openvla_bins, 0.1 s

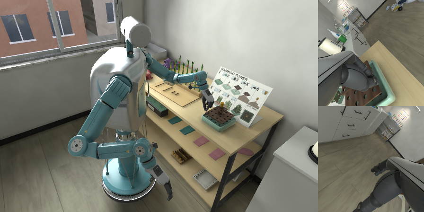R 7 374 899, -3 82 57, 72 41 -55, 96, tips 15 -12 123, 21 106 124, 4 106 125. L 316 21 1320, -3 82 57, -63 -46 62, 0, tips 17 -43 124, 16 -52 126, 7 -45 62. Base. Camera 879, 2 -82 -57

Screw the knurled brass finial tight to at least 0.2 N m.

128 128 128 128 128 128 255 128 128 128 128 128 128 128 128 128 128 128 128 128 128 128 0 128 131 129 127 125 130 128 128 128 128 128 128
